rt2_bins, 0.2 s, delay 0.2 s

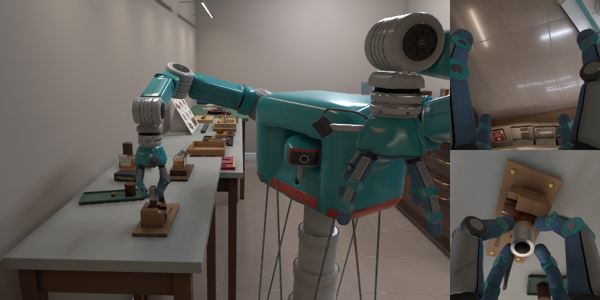R 507 -88 103, 0 -1 -100, 55 -83 1, 35, tips 0 -24 123, 24 0 123, 0 24 123, -24 0 123. L 350 492 246, 0 0 -100, 0 -100 0, 126, tips 0 73 123, 73 0 123, 0 -73 123, -73 0 123. Base. Camera 757 801 441, -45 -86 -24, -89 46 0

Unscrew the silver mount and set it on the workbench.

0 128 128 129 128 128 155 223 128 128 128 129 128 128 128 127 128 127 128 128 128 128 128 128 128 128 0 128 128 128 128 128 128 128 128 128 128 128 128 128 128 128
